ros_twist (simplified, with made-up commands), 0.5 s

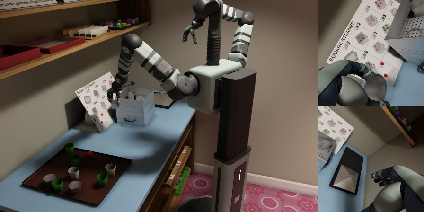R 401 -203 518, -1 0 -100, 100 0 -1, 81, tips 13 -10 103, 18 89 104, 3 90 105, -11 90 102. L 533 294 216, 1 1 -100, -99 -11 -1, 48, tips 13 -8 105, 20 -69 106, 5 -69 105, -9 -34 54. Base. Camera -771 1059 863, 69 -59 -42, -66 -75 -3

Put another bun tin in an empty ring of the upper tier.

right_twist: {linear: {x: 0.000, y: -0.001, z: 0.000}, angular: {x: 0.00, y: 0.00, z: 0.00}}
right_gripper: {position: 0.081}
right_thumb: {thumb_x: 0.000, thumb_y: 0.000, thumb_z: 0.000}
right_index: {index_x: 0.000, index_y: 0.000, index_z: 0.000}
right_middle: {middle_x: 0.000, middle_y: 0.000, middle_z: 0.000}
right_ring: {ring_x: 0.000, ring_y: 0.000, ring_z: 0.000}
left_twist: {linear: {x: 0.054, y: -0.223, z: 0.033}, angular: {x: -0.01, y: 0.00, z: -0.30}}
left_gripper: {position: 0.045}
left_thumb: {thumb_x: 0.000, thumb_y: 0.000, thumb_z: 0.000}
left_index: {index_x: 0.000, index_y: 0.000, index_z: 0.000}
left_middle: {middle_x: 0.000, middle_y: 0.000, middle_z: 0.000}
left_ring: {ring_x: 0.000, ring_y: 0.000, ring_z: -0.002}
cmd_vel: {linear: {x: 0.000, y: 0.000}, angular: {z: 0.000}}
